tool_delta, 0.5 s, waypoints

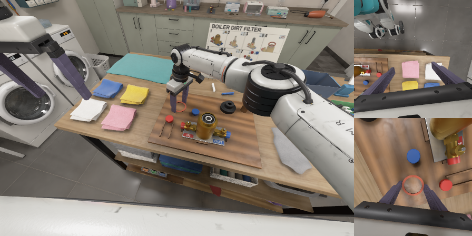R 11 464 445, -2 100 2, -64 0 -77, 75. L -320 227 263, 0 100 0, -100 0 6, 128. Camera 488, 0 79 61, 100 0 0

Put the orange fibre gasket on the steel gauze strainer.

R528509413499500461497 L500500500500500500500
